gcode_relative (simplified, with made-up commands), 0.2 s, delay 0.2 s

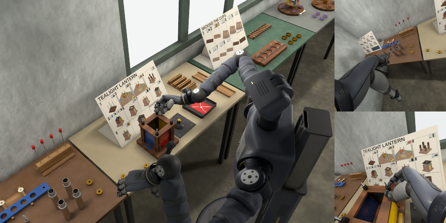R 544 -222 164, 52 65 -55, 81 -58 8, 7, tips 16 31 125, 16 62 125, 6 45 63, -10 43 56, -22 42 51. L 442 343 348, 0 0 -100, -100 0 0, 96, tips 15 12 123, 21 -106 124, 4 -106 125, -13 -107 122, -28 -104 102. Base. Camera 205 870 1287, 18 -69 -70, -97 -26 0

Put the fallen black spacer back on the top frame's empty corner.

T1 G91 G1 X0.0 Y0.0 Z0.0 A0.0 B0.0 C0.0 S25.6
T1 M100 (thumb) 0.2 -1.0 0.1
T1 M100 (middle) 0.0 2.0 3.3
T1 M100 (ring) 0.1 -2.7 3.8
T1 M100 (little) 0.0 -0.3 2.1
